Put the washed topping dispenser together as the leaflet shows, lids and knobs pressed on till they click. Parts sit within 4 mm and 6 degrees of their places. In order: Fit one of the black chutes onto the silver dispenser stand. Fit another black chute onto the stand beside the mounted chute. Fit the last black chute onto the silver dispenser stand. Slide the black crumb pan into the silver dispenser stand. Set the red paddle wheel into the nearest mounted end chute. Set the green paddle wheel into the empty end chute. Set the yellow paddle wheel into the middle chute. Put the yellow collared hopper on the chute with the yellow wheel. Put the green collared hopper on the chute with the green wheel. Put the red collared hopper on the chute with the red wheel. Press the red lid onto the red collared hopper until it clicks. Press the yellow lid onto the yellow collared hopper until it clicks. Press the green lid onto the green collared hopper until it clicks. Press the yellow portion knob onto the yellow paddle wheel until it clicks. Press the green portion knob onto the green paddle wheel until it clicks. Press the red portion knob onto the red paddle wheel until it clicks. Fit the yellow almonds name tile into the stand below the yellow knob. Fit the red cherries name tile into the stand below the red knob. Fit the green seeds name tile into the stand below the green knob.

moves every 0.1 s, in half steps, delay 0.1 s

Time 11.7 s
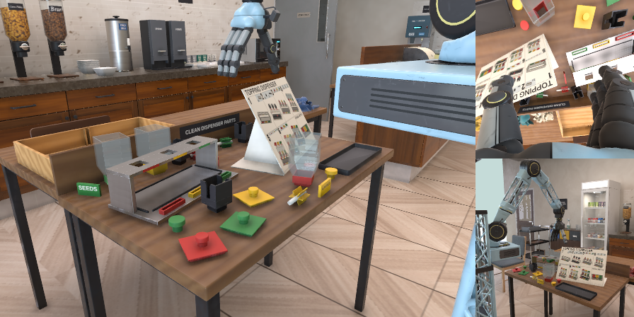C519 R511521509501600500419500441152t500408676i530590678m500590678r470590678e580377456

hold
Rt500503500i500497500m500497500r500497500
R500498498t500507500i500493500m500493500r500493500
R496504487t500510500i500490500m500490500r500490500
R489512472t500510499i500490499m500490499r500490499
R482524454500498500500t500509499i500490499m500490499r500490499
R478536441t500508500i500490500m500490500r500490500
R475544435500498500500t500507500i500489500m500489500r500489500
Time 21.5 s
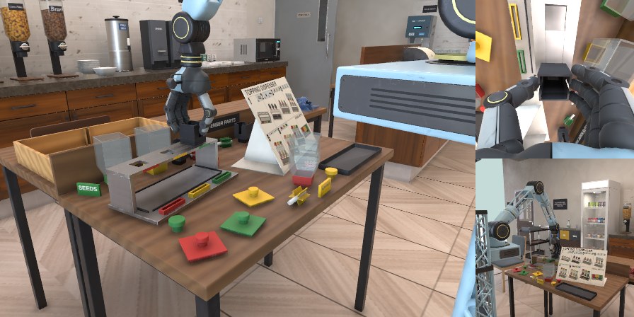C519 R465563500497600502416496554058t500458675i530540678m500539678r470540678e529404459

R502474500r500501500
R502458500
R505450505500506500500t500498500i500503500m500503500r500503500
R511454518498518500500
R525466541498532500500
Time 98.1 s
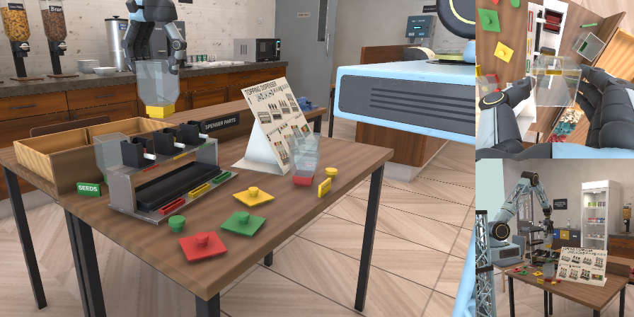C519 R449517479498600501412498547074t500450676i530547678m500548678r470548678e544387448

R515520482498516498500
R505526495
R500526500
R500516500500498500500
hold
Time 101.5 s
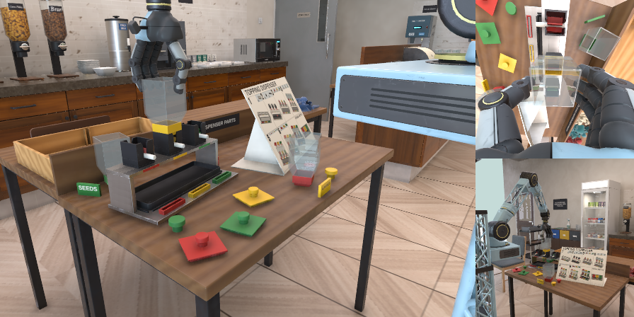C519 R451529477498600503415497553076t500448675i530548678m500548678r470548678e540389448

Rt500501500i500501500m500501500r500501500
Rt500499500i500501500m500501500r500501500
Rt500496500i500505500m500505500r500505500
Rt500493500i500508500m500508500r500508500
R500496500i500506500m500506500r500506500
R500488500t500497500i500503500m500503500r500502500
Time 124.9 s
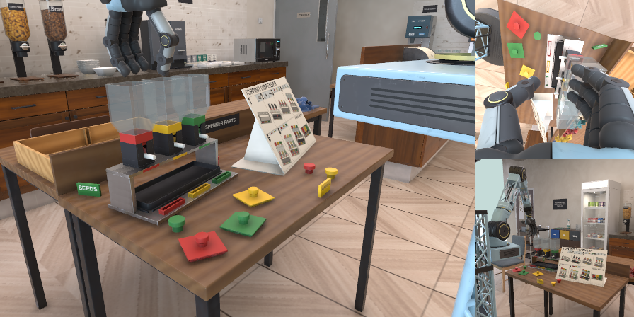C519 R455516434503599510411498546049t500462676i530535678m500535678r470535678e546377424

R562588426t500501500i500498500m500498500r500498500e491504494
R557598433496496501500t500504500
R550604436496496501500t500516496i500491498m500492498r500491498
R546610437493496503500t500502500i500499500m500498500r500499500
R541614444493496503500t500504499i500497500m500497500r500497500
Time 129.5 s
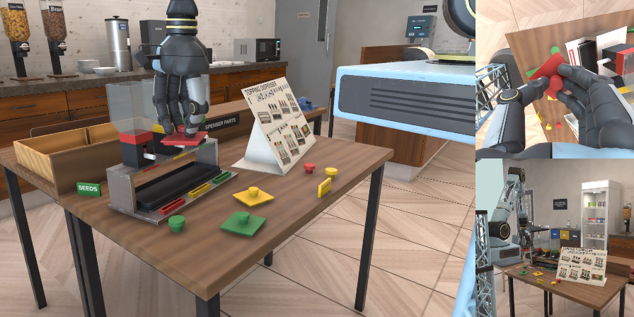C519 R471537425498600502445497584022t500479676i530514676m500524679r470514676e546376423

R457398571500534498500t500507498
R446406576500530500500m500488496
R435416580500526500500t500506498
R426426582500522500500i500501501r500501501
R425446576500516498500
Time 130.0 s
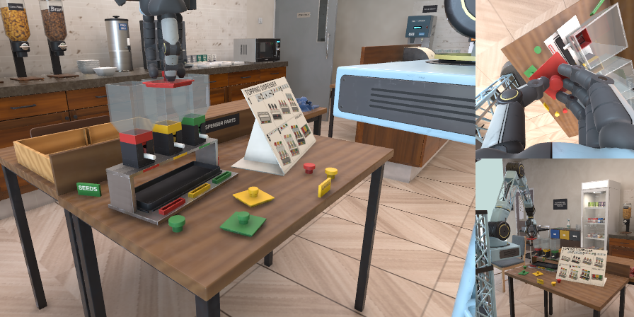C519 R458512444499600503470497595022t500479676i530514676m500524679r470514676e550375425

R435466566502512500500
R458492541502508500500t500505498m500489497
R480512519i500501500r500501500
R495526505t500505499
R498526502
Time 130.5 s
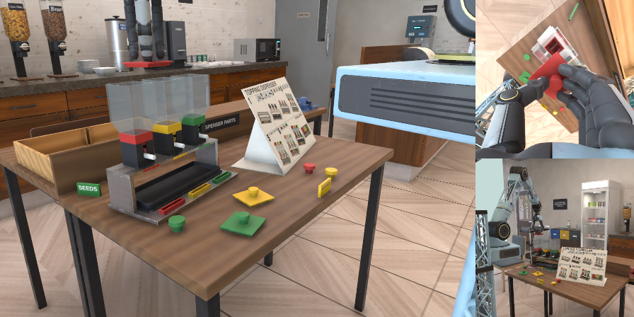C519 R447508455500600503477497597022t500478676i530515677m500524679r470515677e543380429

R500516500
Rt500506498
hold
hold
Rt500505498m500491497
hold
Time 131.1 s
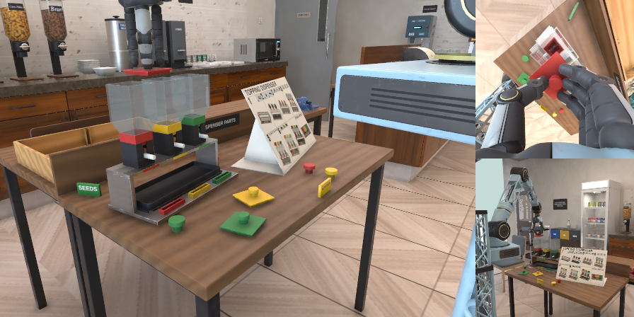C519 R447511456499600503477496597022t500478676i530516677m500523679r470516677e542380430

Rm500490497
Rt500506498m500489497
R500500500
R492502497t500507498
R483504495500500502500m500489496
R467506490
R457508488497502504500
R461514489
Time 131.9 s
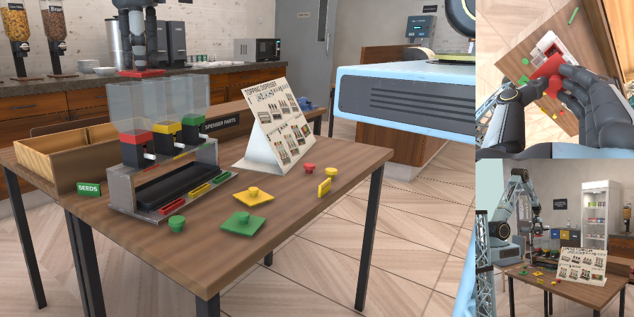C519 R441512454498600503477497597022t500478676i530516677m500523679r470516677e538382430

R471518493
R484518497
R494516499500500502500
R500514500
R502510500
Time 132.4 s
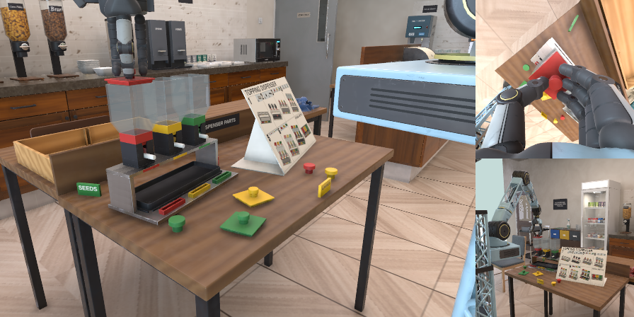C519 R437517453497600502478497598022t500478676i530516677m500523679r470516677e534385431

R502508500
hold
R502502500
hold
hold
R500508500e498506510
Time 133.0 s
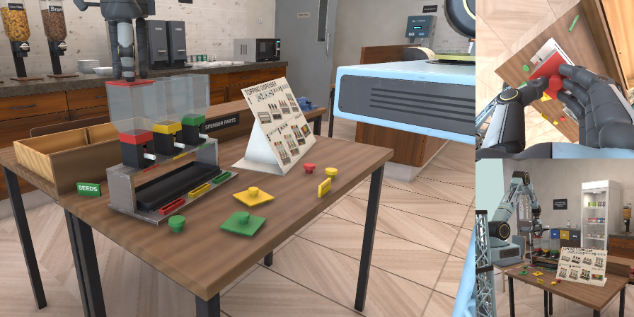C519 R437518453497600502478497598022t500478676i530516677m500523679r470516677e534386431

R500516500
R500524500
R502530500i500499500r500499500
R502532502t500509497m500490498
R502536502t500510497i500498499m500488498r500498499
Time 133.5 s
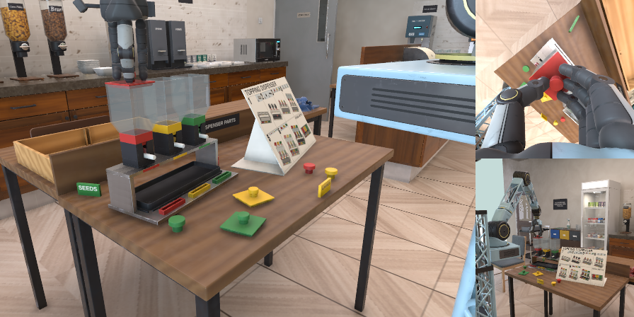C519 R437519452497600502478498598022t500479675i530516677m500525678r470515677e534386433

Rt500512497i500497499r500497499
Rt500513496m500487497
Ri500497499m500486497r500497499
hold
R501532504t500509497i500499499m500489498r500499499
R501520504t500503499i500501500m500496499r500501500
R501506504t500499500m500500501
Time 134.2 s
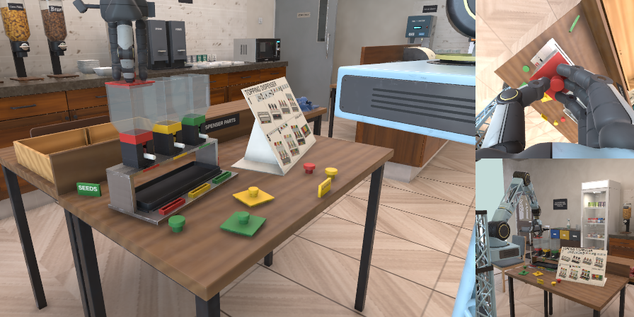C519 R437519452497600502478497598022t500481674i530512675m500526678r470512675e533387432

R501498504i500502501r500502501
R502494502t500499500i500502501m500501500r500502501
R502494500t500499500i500503501r500503501
R500496500t500497500i500504500m500503499r500504500
Rt500492501i500510501m500506500r500510501
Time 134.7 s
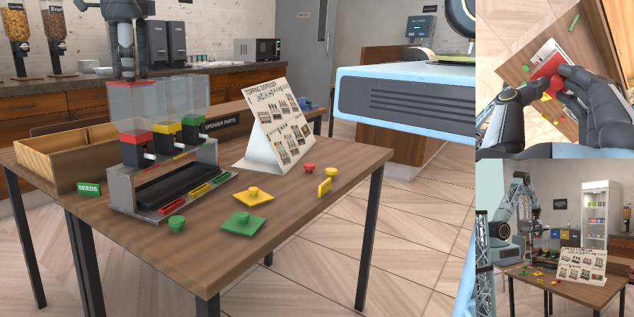C519 R437518453497600502478497598027t500478675i530515677m500528678r470515677e534386432

Rt500490501i500513501m500506500r500513501
Rt500492501i500511501m500503500r500511501
Rt500496501i500507501r500507501
R500496500m500498500
R500488500t500499500
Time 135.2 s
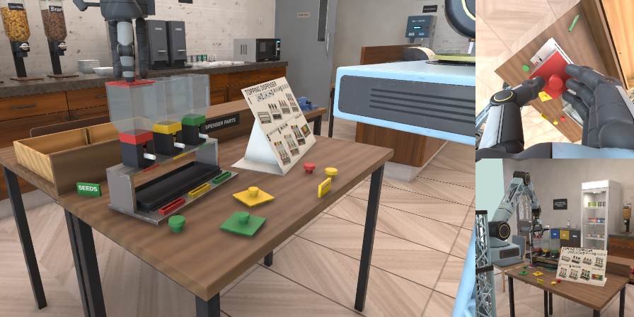C519 R437518453497600502478497598040t500469676i530528678m500532678r470528678e534386432

R502476500t500497500i500503500m500499500r500503500
R506466501r500503500
R524464504500506500500t500498500
R557474512500518498500
R591488516498528498500
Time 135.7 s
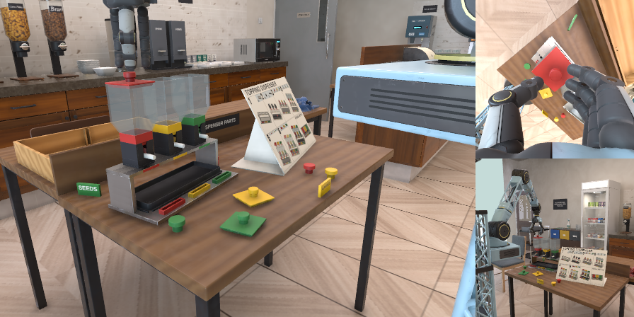C519 R442511454497600502483497599042t500466676i530531678m500531678r470531678e540381430

R609508516498532498500
R614528512500532498500
R611552506500530498500
R606570501500526498500
R598588497500524498500
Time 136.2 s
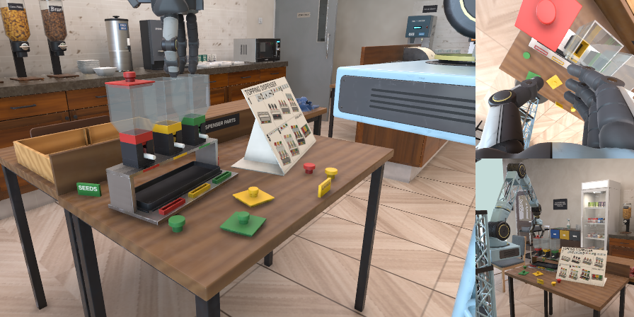C519 R470520456499600503510498599042t500466676i530531678m500531678r470531678e553374426

R590600496500522498500
R582608495500520498500
R577612500500518498500
R573614503500516498500
R570616505500516498500
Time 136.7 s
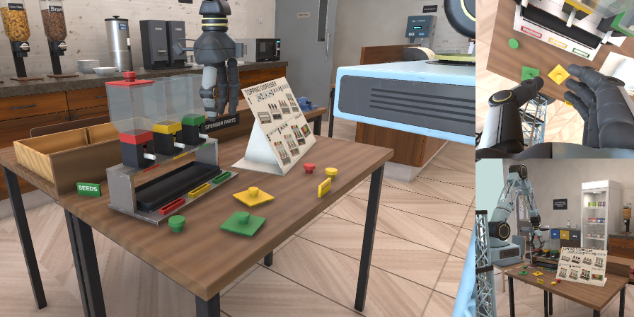C519 R491547455500600503527497596042t500466676i530531678m500531678r470531678e545379430

R568618506500516500500
R564620507500516500500
R561620509502516500500
R553610508502514500500
R542592505502510500500
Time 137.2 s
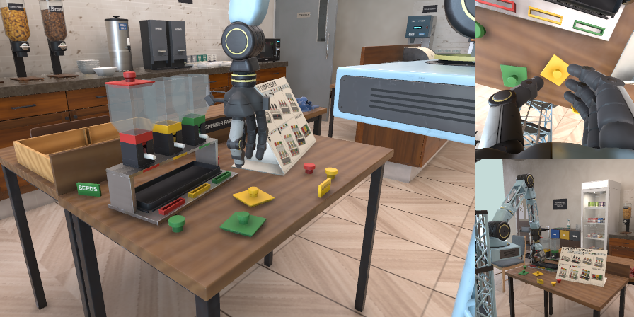C519 R506577457501600503540497592042t500466676i530531678m500531678r470531678e527395441

R528570505500506500500
R512546500
R502524500
R500508500502500500500
hold
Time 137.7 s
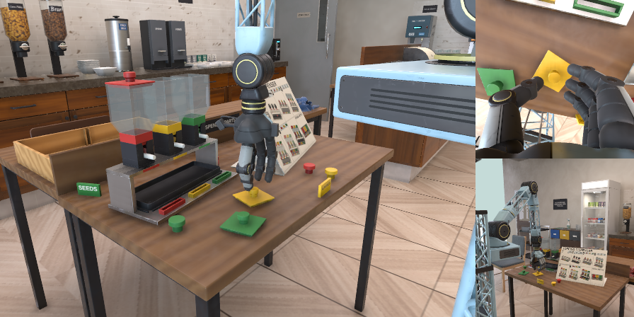C519 R510588458501600503543497590042t500466676i530531678m500531678r470531678e520404445

hold
hold
R500500500
hold
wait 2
R500510500
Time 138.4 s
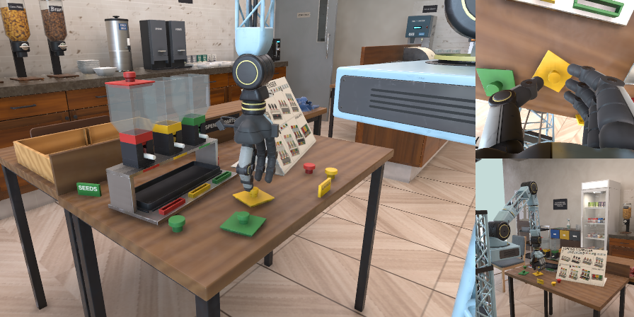C519 R510588458501600503543496590042t500466676i530531678m500531678r470531678e519404445

R500520500t500502500i500498500m500498500r500498500
R500528500t500505500i500495500m500494500r500495500
R500530500t500509500i500492500m500491500r500491500
R500524498t500511500i500490500m500489500r500489500
R500516500t500503499i500498499m500498499r500498499
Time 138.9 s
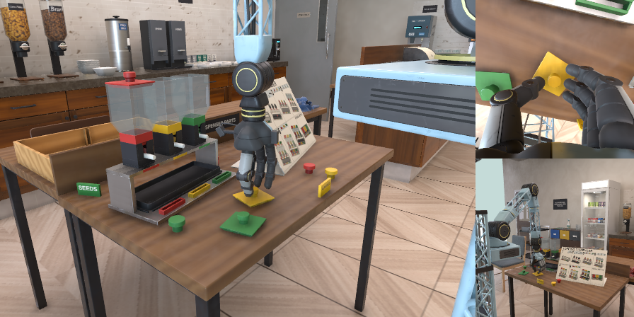C519 R510594458502600503543496590030t500472676i530526678m500525678r470525678e515410447

Rt500513496i500493498m500493498r500494498
Rt500522490i500489496m500488495r500490496
Rt500528487i500485495m500484494r500486495
Rt500525488m500482494r500489496
Rt500522490i500493498m500477493r500493498
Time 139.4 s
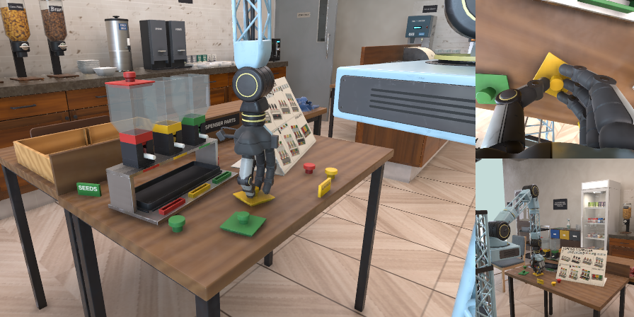C519 R510595458501600503543496590021t500483673i530511674m500526678r470512674e514410447

Rt500518492i500498500m500474492r500497500
Rt500515494i500500501r500499501
R500494500t500514495i500501501m500475493r500501501
R498484500t500513495i500501501m500477494
R491460503498498500500t500512496i500502501m500481495r500502501
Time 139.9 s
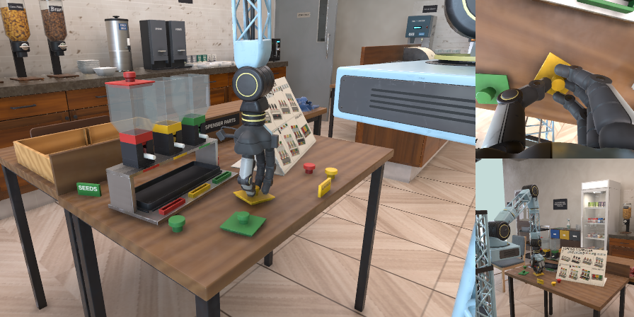C519 R510594458502600504543496590021t500483673i530508673m500527679r470508673e514410446

R485436505498494500500t500510497m500481495
R474406510500488500500t500508498i500503502m500482495r500503502
R466386510500484500500t500506498i500503502m500483495r500503502e582412472
R459374511500484500500t500505499i500504502m500485496r500504502e594412474
R461374513500482500500t500503499i500504501m500486496r500504501
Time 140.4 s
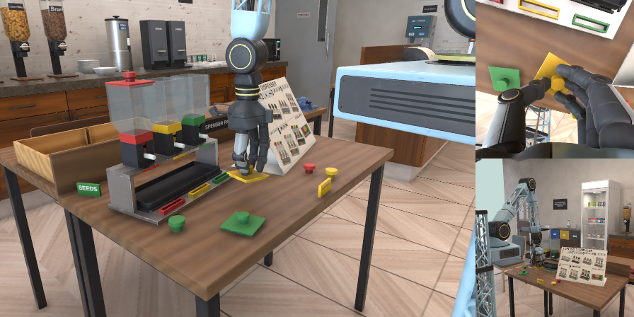C519 R504573459501600503535496594022t500482675i530511676m500526680r470511676e532390440

R461374511500482500500t500502499i500504501m500487496r500504501
R462374507500482500500t500501499i500504501m500489497r500504501
R460374507498482500500
R457378511498482498500t500504498i500501500m500488496r500501500
R448382515498482498500t500508498i500499500m500488496r500499500
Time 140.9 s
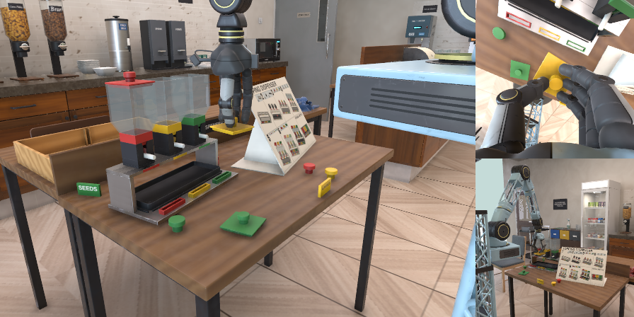C519 R494541462500600504520496598023t500478676i530516677m500523679r470516677e554375431

R437390521500484500500t500510497i500498499m500487496r500498499
R426398529500486500500t500511496i500497499r500497499
R416408536500490500500r500498499
R407420542498490500500t500509497i500499500r500499500
R407432544498492500500
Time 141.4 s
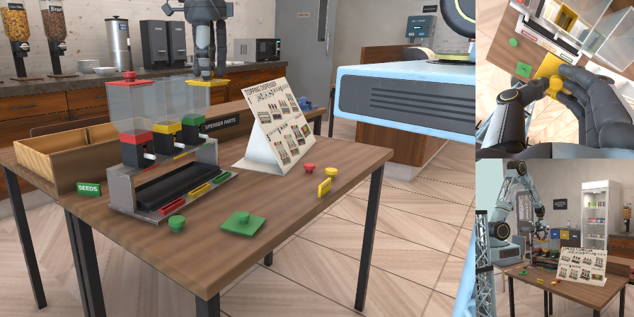C519 R477515469500600504508496600022t500479675i530514676m500524679r470514676e557373429

R422456539500494500500t500508497
R442480526500496500500t500507498e473520526
R469504513i500501500m500488496r500501500
R486518508
R498524502t500507498m500487496
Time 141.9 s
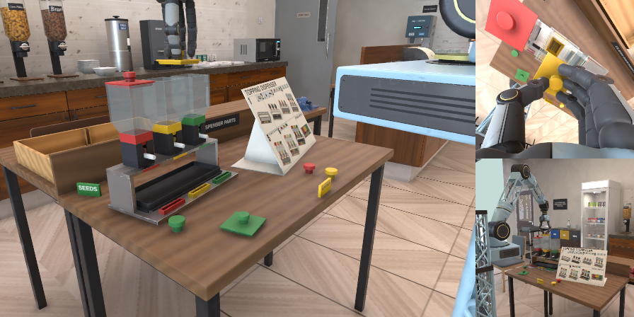C519 R462508476501600503504497600022t500478676i530514676m500524679r470514676e551377435

R500522498t500506498
R502514500
hold
hold
hold
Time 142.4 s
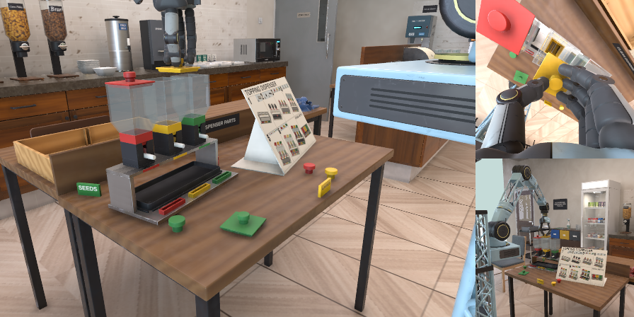C519 R462511476500600503504497600022t500478676i530515676m500523679r470515676e550378436

hold
R490502500
R478504500
R463506501
R455508500502502500500
R459512501
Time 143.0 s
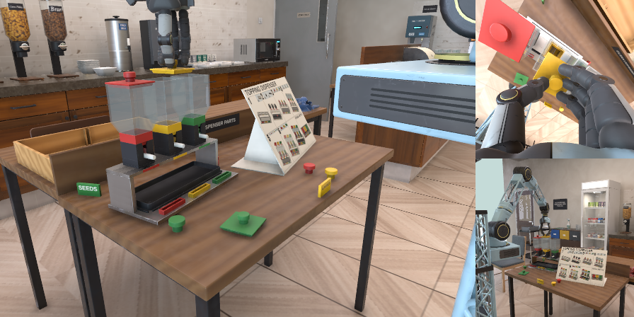C519 R455513476500600503504497600022t500478676i530515676m500523679r470515676e545381437

R469518501
R486518501
R496518501
R500514500
R500512500
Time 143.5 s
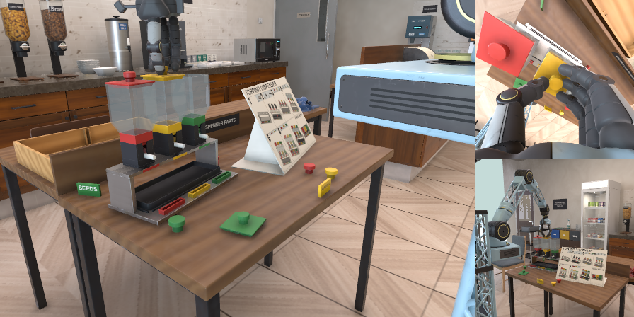C519 R451517476500600504504496600022t500478676i530515676m500523679r470515676e540384438

hold
R500504500
hold
hold
R500510500
R502518498
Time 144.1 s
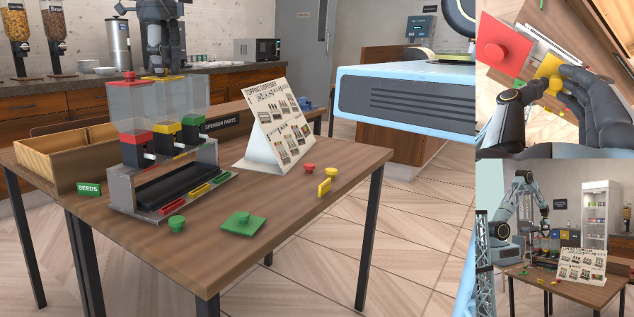C519 R451518476500600504504496600022t500478676i530515676m500523679r470515676e540384438

R502526498
R500532500t500508498i500499500m500487496r500499500
R500534500t500512496i500498500m500489498
R500536502t500513496i500497499m500487497r500497499
Rt500514495
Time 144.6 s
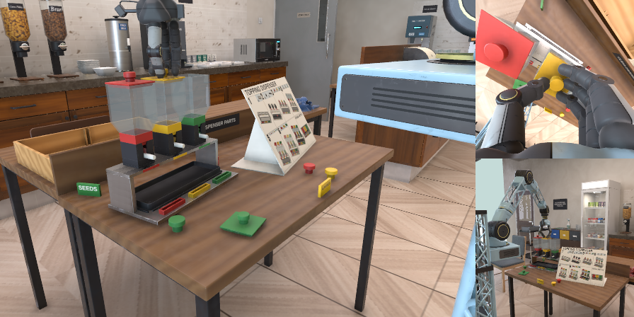C519 R451519476500600504504496600022t500480674i530513676m500525678r470513676e539385439

Ri500498499m500485496
Rt500514495r500498499
Rt500515495i500498499m500483496
R501532504t500512497m500487498
R501518504t500504499i500499500m500495500r500500501
R501506504t500499500i500501500m500500501r500501500
R501498504i500502501r500502501
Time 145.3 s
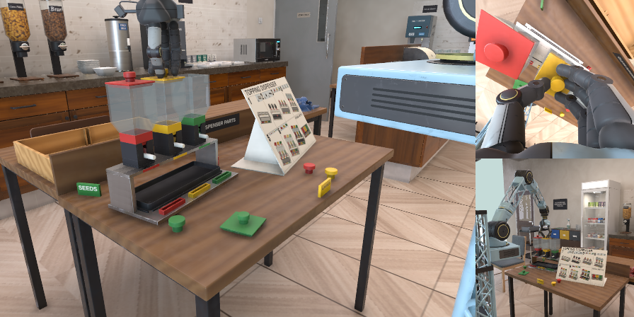C519 R451519476500600504505496600022t500481674i530511675m500526678r470511675e540385438

R502494502t500499500i500503501m500501500r500502500
R500494500t500499500r500503500
R500496500t500497500i500504500m500503499r500504500
Rt500491501i500511501m500507499r500511501
Rt500488502i500514502m500505500r500513502
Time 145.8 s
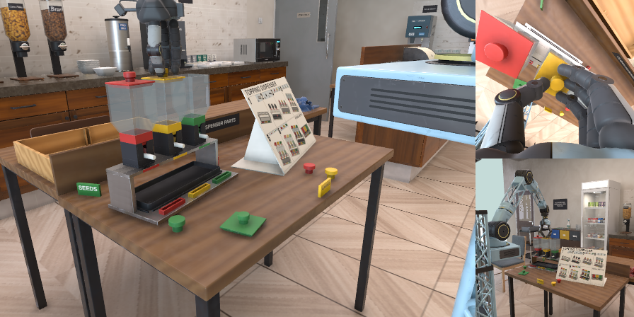C519 R451518476500600504504496600028t500478674i530515676m500529678r470515676e540384438

Ri500512502m500502500r500512502
R500498500t500495501m500499500
R500492500i500504501m500498500r500504501
R500482500498502500500t500498500i500504500m500499500r500504500
R502470498498504500500r500503500
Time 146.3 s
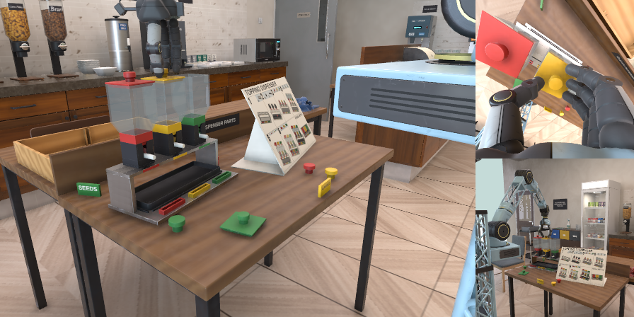C519 R451517476500600504505496600041t500468676i530528678m500532678r470528678e541384438

R507460495500508500500
R529460477500516500500
R551468456500522500500
R565490443500522500500
R571514436500518500500
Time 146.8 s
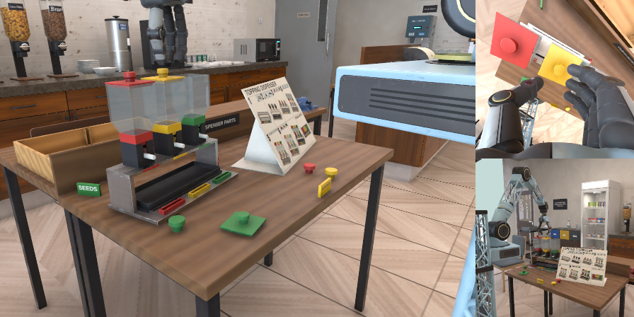C519 R458509470500600503517497598042t500466676i530531678m500532678r470531678e549377430

R569548431500516498500
R567572431500516498500
R561590434498516500500
R556598437498514500500e484506497
R553602441500512500500
